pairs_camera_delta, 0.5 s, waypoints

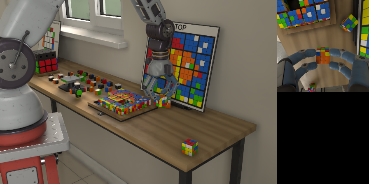R 82 21 1165, 3 94 34, 85 -20 48, 29, tips 19 -22 130, 18 22 130, -18 22 130, -18 -22 130. Base. Camera 1286, -2 -94 -34

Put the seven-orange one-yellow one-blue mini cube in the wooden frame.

position x=-77 y=-12 z=+42 rotation rx=-1.1 ry=-52.0 rz=-18.7 grip=-15 thumb thumb_x=+0 thumb_y=+3 thumb_z=-2 index index_x=+0 index_y=-8 index_z=-4 middle middle_x=+0 middle_y=-7 middle_z=-3 ring ring_x=+0 ring_y=+8 ring_z=-4
